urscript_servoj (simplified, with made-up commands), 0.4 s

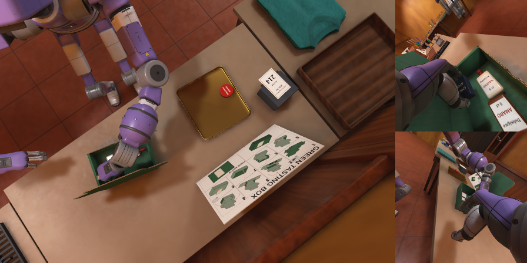R joints 75 75 -43 96 122 -71 -69, 461 -301 137, 3 17 -98, 20 96 17, 58, tips 15 11 124, 24 83 126, 6 83 125, -10 40 66. L joints 97 11 -62 62 80 -66 -54, 614 -56 69, 17 0 -99, 1 100 0, 52, tips 15 -13 124, 23 -80 125, 6 -81 125, -10 -42 56. Torso joints 334. Base. Camera 747 243 1179, -14 6 -99, 38 92 0
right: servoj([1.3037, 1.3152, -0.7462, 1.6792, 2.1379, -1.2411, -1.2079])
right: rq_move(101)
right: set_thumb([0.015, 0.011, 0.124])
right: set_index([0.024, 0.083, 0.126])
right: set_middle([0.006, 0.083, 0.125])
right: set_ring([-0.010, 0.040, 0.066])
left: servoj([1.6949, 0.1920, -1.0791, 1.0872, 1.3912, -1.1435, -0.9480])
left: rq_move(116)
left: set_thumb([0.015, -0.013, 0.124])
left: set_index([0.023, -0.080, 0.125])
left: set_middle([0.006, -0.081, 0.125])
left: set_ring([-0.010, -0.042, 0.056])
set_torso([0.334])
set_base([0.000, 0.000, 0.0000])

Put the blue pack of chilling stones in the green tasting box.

right: servoj([1.3034, 1.3159, -0.7461, 1.6796, 2.1388, -1.2407, -1.2084])
right: set_thumb([0.015, 0.010, 0.124])
right: set_middle([0.006, 0.084, 0.125])
left: servoj([1.6353, 0.1512, -1.0795, 0.9783, 1.3786, -1.0782, -1.0495])
left: rq_move(156)
left: set_thumb([0.016, -0.031, 0.121])
left: set_index([0.023, -0.071, 0.124])
left: set_middle([0.006, -0.072, 0.124])
